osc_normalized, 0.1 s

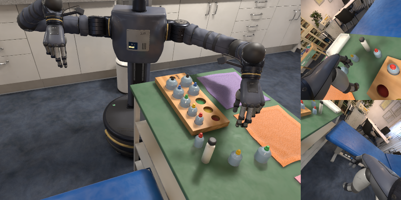R 427 -289 173, 0 0 -100, 98 22 0, 57, tips 15 11 124, 24 83 125, 6 83 125, -10 40 66, -21 39 60. L 654 384 110, 0 0 -100, -100 8 0, 60, tips 15 -10 125, 23 -84 125, 7 -84 125, -10 -40 66, -21 -39 60. Base. Camera 1191 50 600, -78 3 -63, -1 100 5

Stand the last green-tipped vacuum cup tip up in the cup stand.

[0.004, 0.005, 0.000, 0.000, 0.000, 0.000, -0.19, 0.000, 0.000, 0.000, 0.000, 0.000, 0.000, 0.000, 0.000, 0.000, 0.000, 0.000, 0.000, 0.000, 0.000, 0.000, -0.036, 0.057, 0.001, 0.001, 0.000, 0.018, -0.24, 0.000, 0.000, 0.000, 0.000, 0.000, 0.000, 0.000, 0.000, 0.000, 0.000, 0.000, 0.000, 0.000, 0.000, 0.000, 0.000, 0.000, -0.021]
